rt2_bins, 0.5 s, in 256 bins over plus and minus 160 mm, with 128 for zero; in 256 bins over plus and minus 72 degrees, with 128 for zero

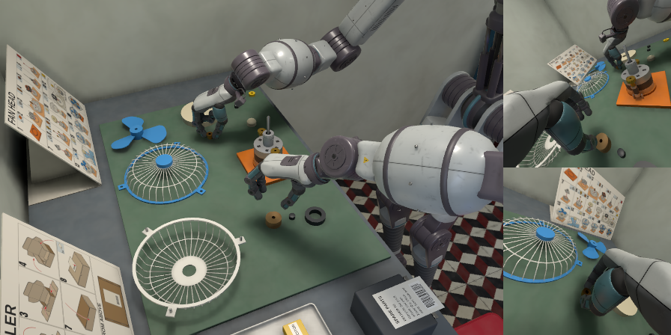R 666 -299 41, 4 -2 -100, 79 -61 4, 3, tips 21 42 153, 24 77 154, 9 54 82. L 632 72 103, 14 -16 -98, -65 73 -21, 44, tips 21 -26 153, 34 -90 154, 9 -90 154. Base. Camera 943 701 844, -28 -68 -68, -92 40 -2

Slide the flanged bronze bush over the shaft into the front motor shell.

0 105 164 177 128 127 159 255 128 128 128 128 128 128 128 129 127 128 128 128 128 128 128 161 128 128 128 128 128 128 128 128 128 128 128 128
